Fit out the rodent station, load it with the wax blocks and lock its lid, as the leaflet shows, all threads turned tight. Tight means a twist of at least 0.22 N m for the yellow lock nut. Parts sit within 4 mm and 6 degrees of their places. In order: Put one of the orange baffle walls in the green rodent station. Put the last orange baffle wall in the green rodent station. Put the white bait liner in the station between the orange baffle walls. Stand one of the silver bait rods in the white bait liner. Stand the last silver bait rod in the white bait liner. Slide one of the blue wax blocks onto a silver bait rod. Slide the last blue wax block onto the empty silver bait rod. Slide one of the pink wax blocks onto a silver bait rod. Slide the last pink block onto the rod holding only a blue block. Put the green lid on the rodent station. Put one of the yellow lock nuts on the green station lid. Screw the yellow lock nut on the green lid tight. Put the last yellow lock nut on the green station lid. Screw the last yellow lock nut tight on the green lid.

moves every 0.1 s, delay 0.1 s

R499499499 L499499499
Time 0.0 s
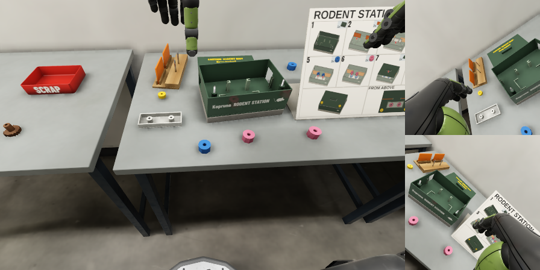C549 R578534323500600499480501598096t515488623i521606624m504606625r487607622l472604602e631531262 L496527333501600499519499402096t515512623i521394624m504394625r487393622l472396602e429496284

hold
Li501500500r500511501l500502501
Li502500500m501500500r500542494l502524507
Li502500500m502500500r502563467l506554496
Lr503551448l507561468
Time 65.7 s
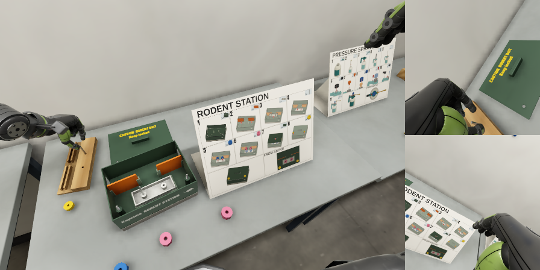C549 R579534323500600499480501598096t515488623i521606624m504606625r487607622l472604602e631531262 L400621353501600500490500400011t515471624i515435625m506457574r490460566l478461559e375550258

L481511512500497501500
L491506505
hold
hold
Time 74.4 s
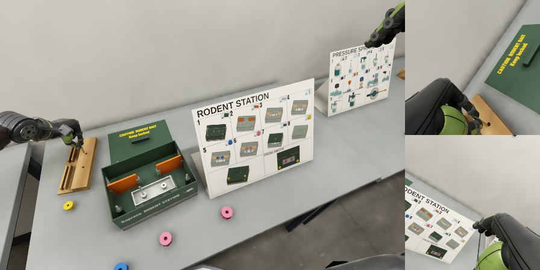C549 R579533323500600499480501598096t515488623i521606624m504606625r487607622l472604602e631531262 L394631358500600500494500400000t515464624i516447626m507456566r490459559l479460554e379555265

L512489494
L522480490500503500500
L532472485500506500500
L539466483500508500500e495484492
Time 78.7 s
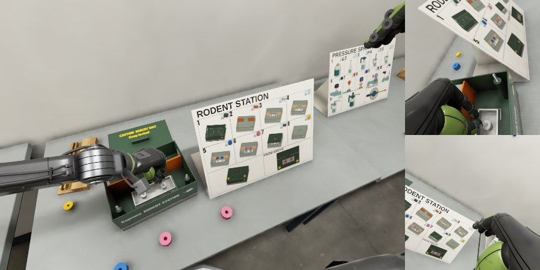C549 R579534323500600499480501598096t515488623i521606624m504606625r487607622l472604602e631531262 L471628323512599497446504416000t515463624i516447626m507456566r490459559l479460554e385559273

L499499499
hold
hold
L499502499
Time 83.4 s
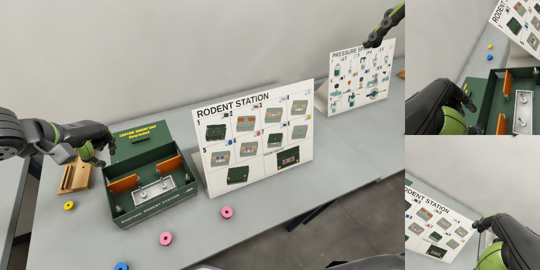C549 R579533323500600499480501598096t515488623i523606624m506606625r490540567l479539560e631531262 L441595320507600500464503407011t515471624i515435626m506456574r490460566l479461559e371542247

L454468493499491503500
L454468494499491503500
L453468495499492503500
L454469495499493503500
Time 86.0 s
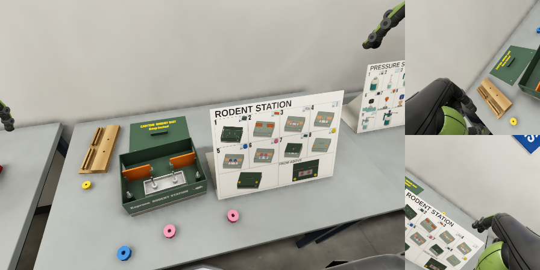C549 R579534323500600499480501598096t515488623i523606624m506606625r490540567l479539560e631531260 L401569316500600500485500401011t515471624i515435626m506456574r490460566l479461559e367541229

B495475574
B495473577
B494472581
B494472582
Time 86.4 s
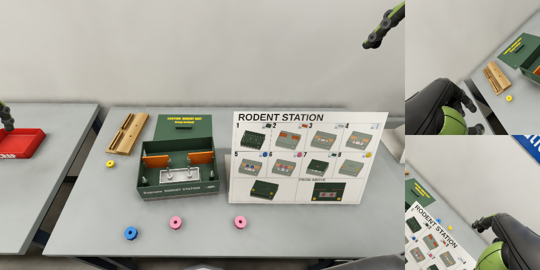C549 R579534323500600499480501598096t515488623i523606624m506606625r490540567l479539560e631531259 L401569316500600500485500401011t515471624i515435626m506456574r490460566l479461559e367541230

B494472582
B494472580
B494473578
B495474575
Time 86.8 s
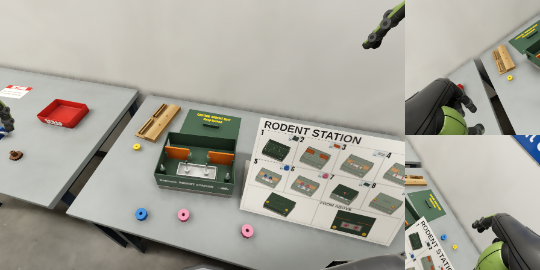C549 R579534323500600499480501598096t515488623i523606624m506606625r490540567l479539560e631531259 L401569316500600500485500401011t515471624i515435626m506456574r490460566l479461559e367541230

B495475570
B495477565
B495480559
B496483551
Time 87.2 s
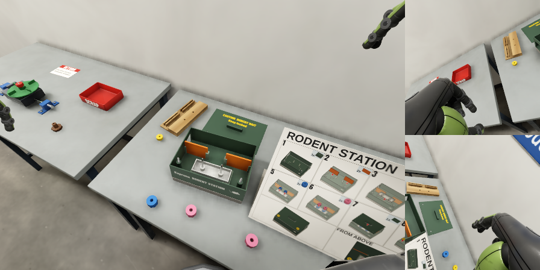C549 R579534323500600499480501598096t515488623i523606624m506606625r490540567l479539560e631531260 L401569316500600500485500401011t515471624i515435626m506456574r490460566l479461559e367541229

B497486541
B498489532
B498492523
B499495514
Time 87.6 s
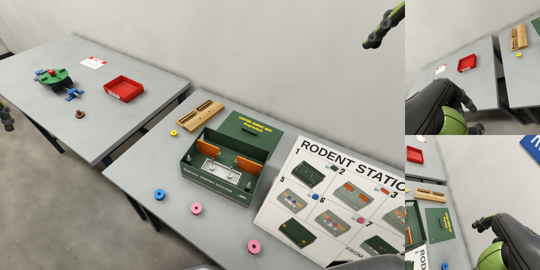C549 R579534323500600499480501598096t515488623i523606624m506606625r490540567l479539560e631531262 L401569316500600500485500401011t515471624i515435626m506456574r490460566l479461559e367541227

hold
hold
hold
hold
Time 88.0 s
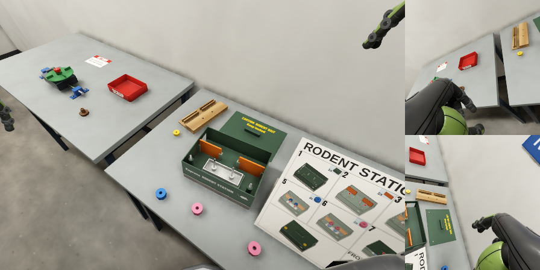C549 R579534323500600499480501598096t515488623i523606624m506606625r490540567l479539560e631531263 L401569316500600500485500401011t515471624i515435626m506456574r490460566l479461559e368541225

hold
hold
R506497505
R511495511
R513494515
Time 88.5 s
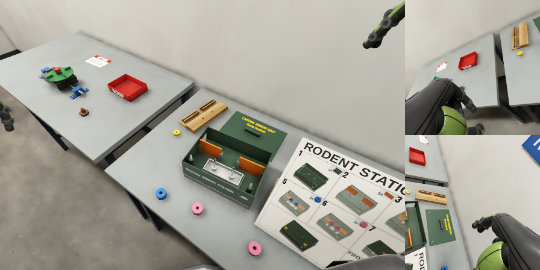C549 R580533324500600499480501598096t515488623i523606624m506606625r490540567l479539560e631531263 L401569316500600500485500401011t515471624i515435626m506456574r490460566l479461559e368541226

R513494515501501500500
R509496509
hold
hold
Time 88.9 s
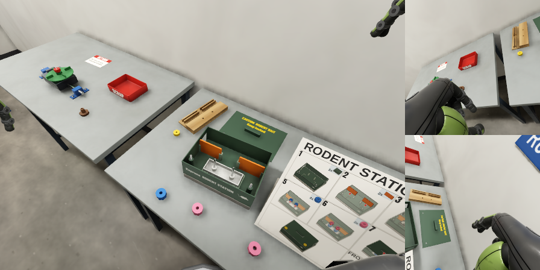C549 R585532330500600500480500598096t515488623i523606624m506606625r490540567l479539560e631529263 L401569316500600500485500401011t515471624i515435626m506456574r490460566l479461559e368541225

hold
hold
hold
R500498499
hold
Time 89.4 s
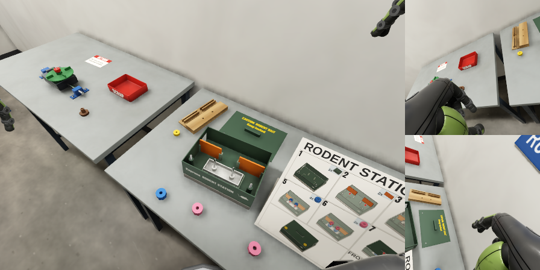C549 R585532330500600500480500598096t515488623i523606624m506606625r490540567l479539560e631529263 L401569316500600500485500401011t515471624i515435626m506456574r490460566l479461559e368541225

R500498498
hold
hold
hold
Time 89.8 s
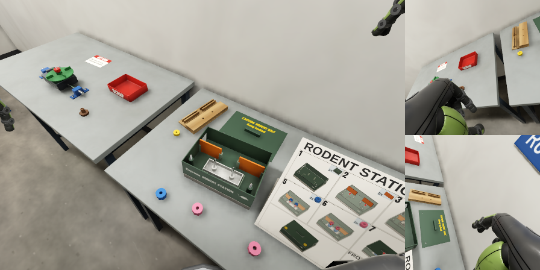C549 R585531329500600500481500598096t515488623i523606624m506606625r490540567l479539560e631529263 L401569316500600500485500401011t515471624i515435626m506456574r490460566l479461559e368541225

Re500496496
Re499491492
Re499488487
Re498485484
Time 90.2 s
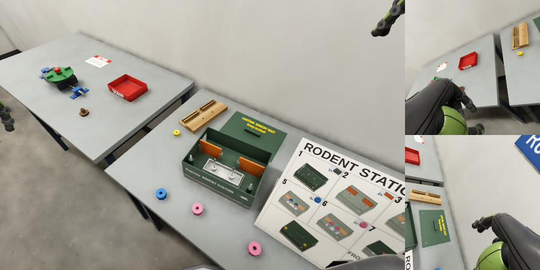C549 R584531329500600500480501598096t515488623i523606624m506606625r490540567l479539560e631528261 L401569316500600500485500401011t515471624i515435626m506456574r490460566l479461559e368541225

Re497483482
Re496481480
Re494478479
Re492476478
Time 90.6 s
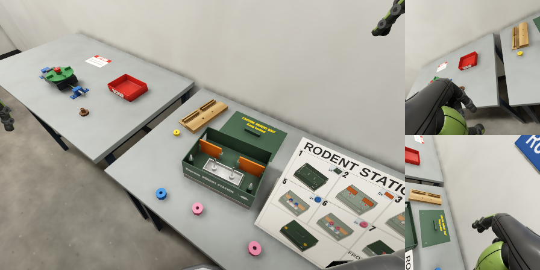C549 R584531329500600499480501598096t515488623i523606624m506606625r490540567l479539560e630520253 L401569316500600500485500401011t515471624i515435626m506456574r490460566l479461559e368541226

Re490477479
hold
hold
R501499500
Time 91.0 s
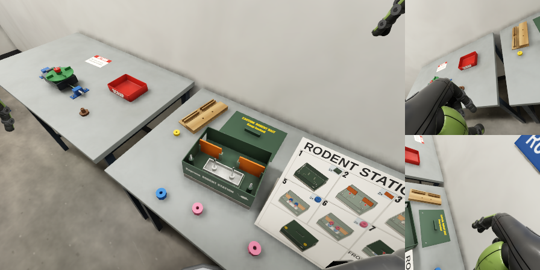C549 R584531329500600499480501598096t515488623i523606624m506606625r490540567l479539560e626512246 L401569316500600500485500401011t515471624i515435626m506456574r490460566l479461559e368541226

hold
hold
R506495493t500508501i500489501m500492500
R514493485t500512501i500485501m500488500
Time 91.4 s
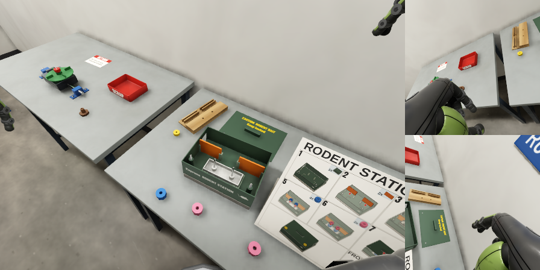C549 R585531329500600499480501598096t515488623i523605624m506606625r490540567l479539560e626512246 L401569316500600500485500401011t515471624i515435626m506456574r490460566l479461559e368541225

R526498474t500513501i501487500m500488500e508521480
R535507467t500512500i501489500m500488500e510531472
R539515464t500513500i500488500m500488500e507534465
R541520465t500512500i500490500m500488500e501530459
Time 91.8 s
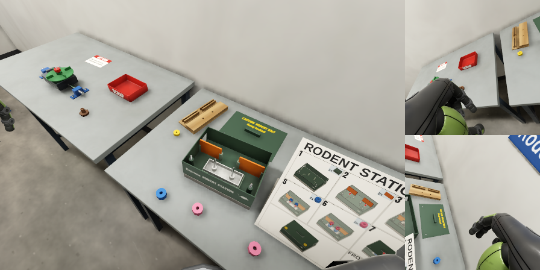C549 R596532319500600500480500598069t515504624i524587625m506590625r490540567l479539560e630521238 L401569316500600500485500401011t515471624i515435626m506456574r490460566l479461559e368541226

R541525468t500505500i500495500m500495500e495524455
R541529471t500504500i500498500m500495500
R540534476t500498500m500499500
R539539481500501500500t500510499i499494499m500494499r500500499l500500499
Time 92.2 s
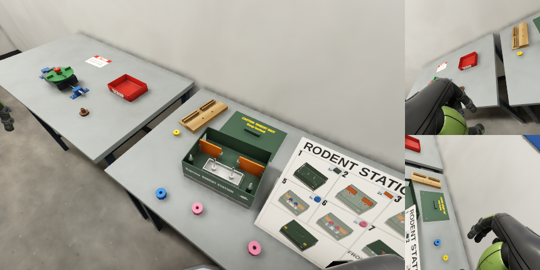C549 R614543306500600500480500598052t515513624i524579625m506581625r490540567l479539560e628532220 L401569316500600500485500401011t515471624i515435626m506456574r490460566l479461559e368541226

R536544489500505500500t500503500i500499500m500498500l500499500
R533548495499510499500t501513499i500494500m500493499r500500498l500500499
R529550501499515497500t500498500i500503500m500501500r500500501l500500501
R525551506500521496500r500500501
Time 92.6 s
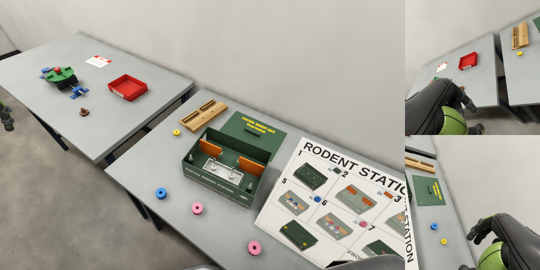C549 R629563301500600500490500599039t516521624i524574625m506575625r490540565l479539559e624541209 L401569316500600500485500401011t515471624i515435626m506456574r490460566l479461559e368541226

R520552512500524496500i500504500
R516553517499526496500e503494505
R511553522499528496500e510494519
R506552527499529496500e516498530
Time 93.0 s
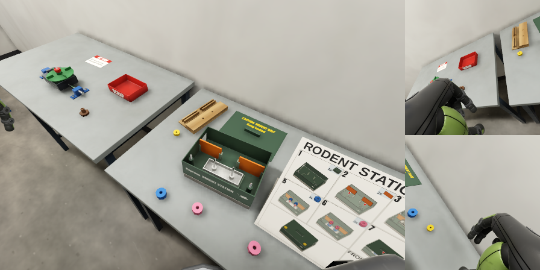C549 R638585306505600498525501597047t515516624i523578625m506578625r490540566l479539560e623540207 L401569317500600500485500401011t515471624i515435626m506456574r490460566l479461559e368541226

R498550531499530496500e521505545
R492548534499530496500e522510559
R484543537498530496500
R476539538498530497500
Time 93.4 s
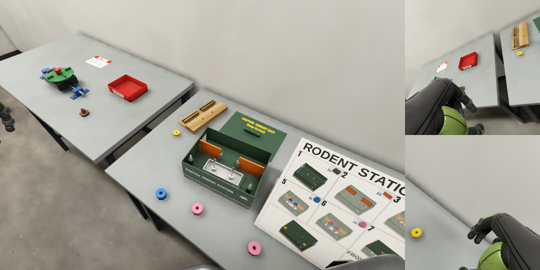C549 R637608318508599492563501578047t515516624i523579625m506578625r490540567l479539560e631542225 L401569316500600500485500401011t515471624i515435626m506456574r490460566l479461559e368541226

R467531538498530497500
R460527537497529497500
R456523535497528497500
R455521532497526498500
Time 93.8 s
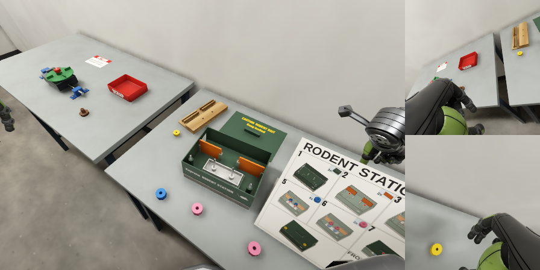C549 R622621333507599485590501544047t515516624i523579625m506578625r490540567l479539560e633547260 L401569316500600500485500401011t515471624i515435626m506456574r490460566l479461559e368541225

R458523527498523499500
R462527522498521500500
R475526514499516500500
R487523506499510500500
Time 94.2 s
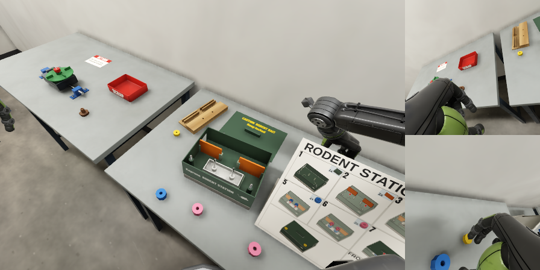C549 R606633344502598480599500512047t515516624i523578625m506578625r490540567l479539560e622554289 L402569316500600500485500401011t515471624i515435626m506456574r490460566l479461559e368541225

R496514501500505500500
hold
hold
hold
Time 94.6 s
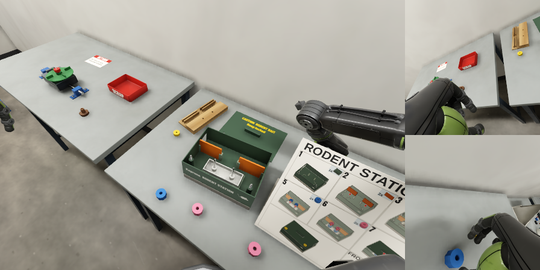C549 R604638345501598479600500505047t515516624i523578625m506578625r490540567l479539560e617558295 L402569316500600500485500401011t515471624i515435626m506456574r490460566l479461559e368541225

hold
hold
hold
R501499499
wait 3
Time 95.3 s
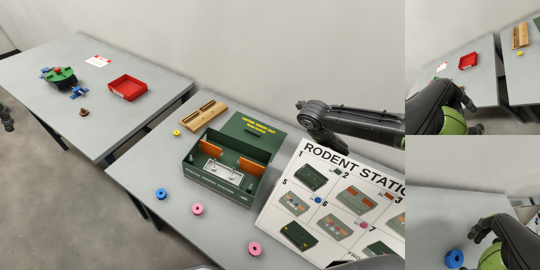C549 R604638345501598479600500505047t515516624i523578625m506578625r490540567l479539560e617558295 L402569316500600500485500401011t515471624i515435626m506456574r490460566l479461559e368541225

R498504498
R496511497
R496518497
R498521498e493506507
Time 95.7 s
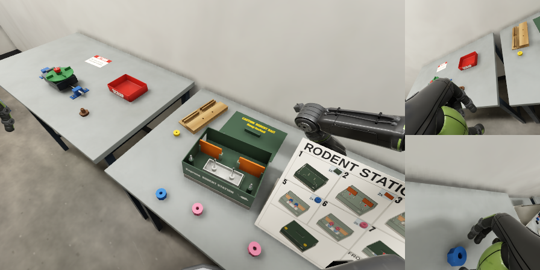C549 R603641344501598480600500505047t515516624i523578625m506578625r490540567l479539560e617559296 L401569316500600500485500401011t515471624i515435626m506456574r490460566l479461559e368541225

R499519499
R500513500
R500506499
hold
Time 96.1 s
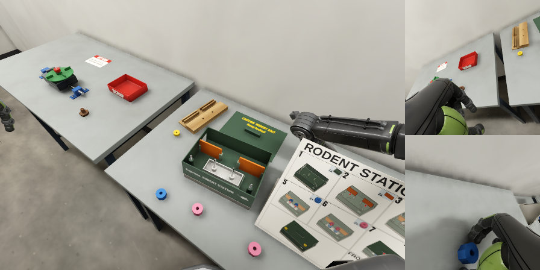C549 R602649344501598479600500505047t515516624i523578625m506578625r490540567l479539560e614562298 L402569316500600500485500401011t515471624i515435626m506456574r490460566l479461559e368541225

hold
Rt500506500i500495500m500496500
hold
Rm500496500
Rt500504500i500496500m500496500
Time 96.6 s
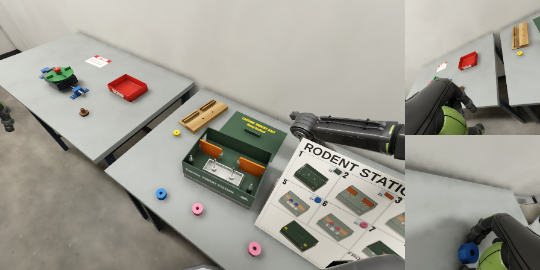C549 R602649344501598479600500505040t515520624i523575625m506575625r490540567l479539560e614562298 L401569316500600500485500401011t515471624i515435626m506456574r490460566l479461559e368541225

Ri500496500m500496500
Rt500503500i500496500m500496500
Rt500503500i500496500m500496500
Rt500503500i500496500m500496500
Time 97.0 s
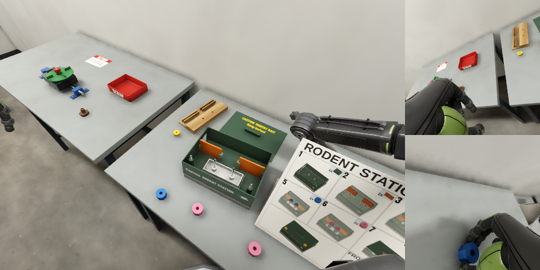C549 R602649344501598479600500505032t515524624i523570625m506571625r490540567l479539560e614562298 L401569316500600500485500401011t515471624i515435626m506456574r490460566l479461559e368541225

Rt500501500i500498500m500496500
Rt500499500i500501500m500496500
Rt500503500i500499500m501500500r500500499l500500499
Rt501510498i500496499m500498499r500500498l500500498
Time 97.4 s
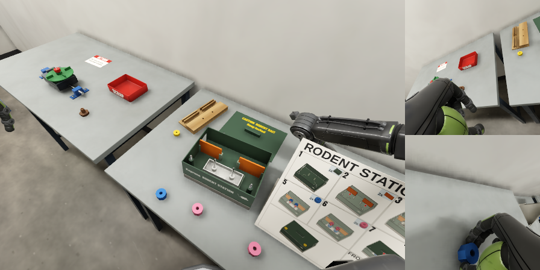C549 R602649344501598479600500505029t515523624i524569625m506567625r490540566l479539560e614562298 L402569316500600500485500401011t515471624i515435626m506456574r490460566l479461559e368541225

Rt501512498i500494499r500500497l501500497
Rt500508498i499496499m500497499r500500497
Rt500509498i499495499m500496499r500500497l501501497
Rr500500497
Rt501510498i499493499m500495499r500500497l500500498
R500496499r500500497l500500498
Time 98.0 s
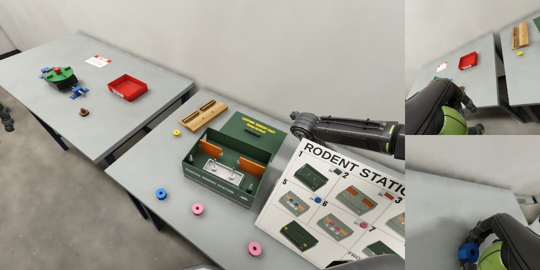C549 R602649344501598479600500505027t515526624i524568625m506567625r490540562l479540556e614562298 L402569316500600500485500401011t515471624i515435626m506456574r490460566l479461559e368541225

R500491500m500495498l500500498
R498483502500496500500t501511497m500495498r500501497l500501498
R494475505500492500500t501512497l500501498
R485467513500485500500l500501498
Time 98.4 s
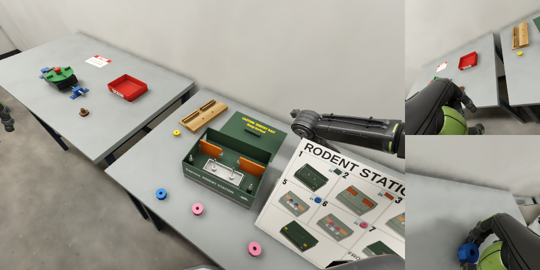C549 R602645344501598479600500507026t515526624i524567626m506567625r490540559l479540553e615560297 L402569316500600500485500401011t515471624i515435626m506456574r490460566l479461559e368541225

R475463521499479500500i499493498m500495498r500501499
R466463527500475500500t502512497l500501499
R461466527500473500500t502513497r500501499e488489515
R456469522500471500500r499501499e488487515
